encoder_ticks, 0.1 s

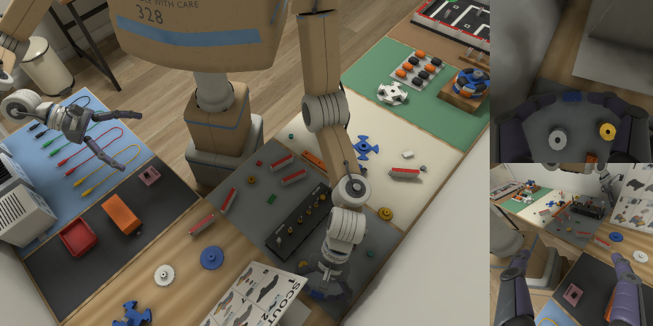R joints 38 45 -42 106 -72 16 136, 304 -116 240, -15 82 -55, 98 8 -16, 126, tips 0 -74 146, 0 74 147. L joints 23 11 25 55 -28 -52 81, 515 418 21, 49 -7 -87, -15 -99 0, 44, tips 0 31 130, 0 -30 131. Torso joints 634. Base. Camera 660 339 865, -48 -20 -85, -26 96 -8
2485,2559,1573,3258,1224,2226,3593,126,0,-74,146,0,74,147,2314,2177,2332,2675,1726,1453,2971,44,0,31,130,0,-30,131,634,0,0,2048

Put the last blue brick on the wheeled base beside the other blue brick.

2485,2559,1573,3258,1224,2227,3593,126,0,-74,146,0,74,147,2324,2185,2324,2629,1739,1486,2953,44,0,31,130,0,-29,131,634,0,0,2048
